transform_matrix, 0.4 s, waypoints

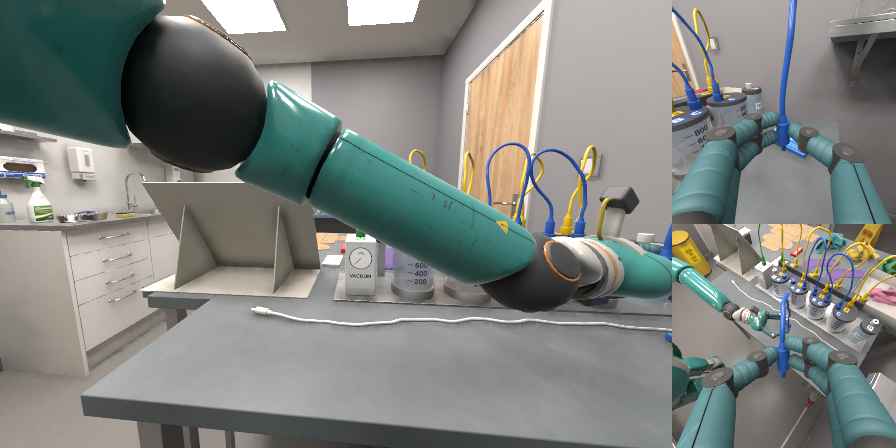R 434 -428 432, 45 54 -71, 77 -64 0, 6, tips 0 -14 144, 12 9 146, -12 11 146. L 550 -296 158, 50 -86 -6, -86 -50 -8, 7, tips 0 12 144, 12 -12 146, -12 -13 146. Base. Camera 198 23 244, 96 24 -14, 24 -97 0
right matrix: 0.458 0.768 0.449 0.434 0.547 -0.641 0.538 -0.428 0.701 -0.001 -0.713 0.432; gripper: 0.006; thumb: 0.000 -0.014 0.144; index: 0.012 0.009 0.146; middle: -0.012 0.011 0.146
left matrix: -0.037 -0.864 0.501 0.550 -0.092 -0.497 -0.863 -0.296 0.995 -0.078 -0.061 0.158; gripper: 0.007; thumb: 0.000 0.012 0.144; index: 0.012 -0.012 0.146; middle: -0.012 -0.013 0.146
base: 0.000 0.000 0.000

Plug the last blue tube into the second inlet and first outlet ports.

right matrix: 0.457 0.768 0.449 0.434 0.547 -0.641 0.539 -0.428 0.701 -0.001 -0.713 0.432; gripper: 0.000; thumb: 0.000 0.012 0.130; index: 0.012 -0.011 0.136; middle: -0.012 -0.010 0.136
left matrix: -0.037 -0.865 0.501 0.551 -0.092 -0.496 -0.863 -0.297 0.995 -0.078 -0.061 0.158; gripper: 0.000; thumb: 0.000 -0.014 0.129; index: 0.012 0.007 0.136; middle: -0.012 0.009 0.136
base: 0.000 0.000 -0.002
